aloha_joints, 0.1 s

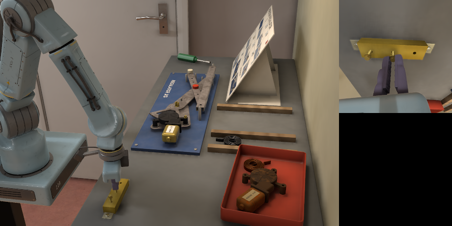R joints 36 26 20 132 -28 29 -22, 408 -124 38, 0 0 -100, -27 96 0, 8. Torso joints 571. Base. Camera 768 -1007 727, -19 87 -46, 98 20 -4
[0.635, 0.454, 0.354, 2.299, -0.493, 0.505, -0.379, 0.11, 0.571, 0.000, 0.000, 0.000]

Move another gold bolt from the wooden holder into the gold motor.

[0.672, 0.385, 0.410, 2.280, -0.458, 0.605, -0.450, 0.00, 0.572, 0.000, 0.000, 0.000]
